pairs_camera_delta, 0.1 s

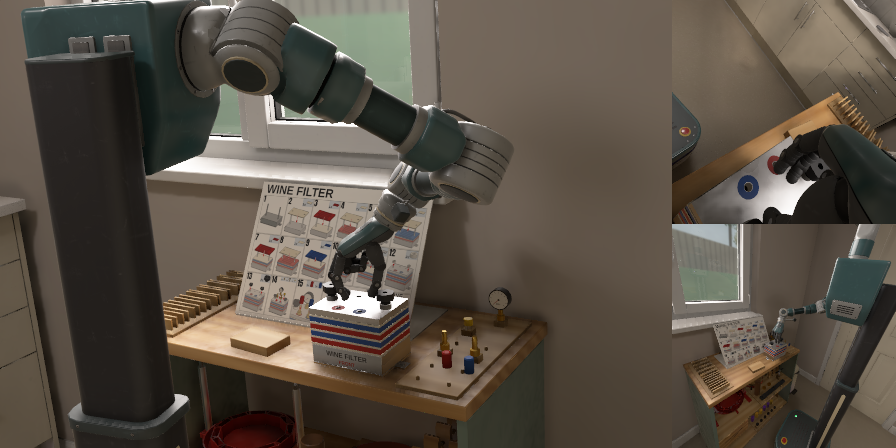R 46 123 1600, 7 96 27, -99 4 14, 32, tips 16 27 124, 24 75 125, 6 74 125, -10 40 66, -21 39 60. Base. Camera 701, -7 -96 -27

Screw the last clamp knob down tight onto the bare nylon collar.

position x=+21 y=-2 z=-2 rotation rx=+0.1 ry=+0.1 rz=+0.0 grip=+9 thumb thumb_x=-1 thumb_y=-9 thumb_z=+0 ring ring_x=+0 ring_y=+0 ring_z=+0 little little_x=+0 little_y=+1 little_z=-1 | base forward=+0 left=+0 turn_left=+0.0
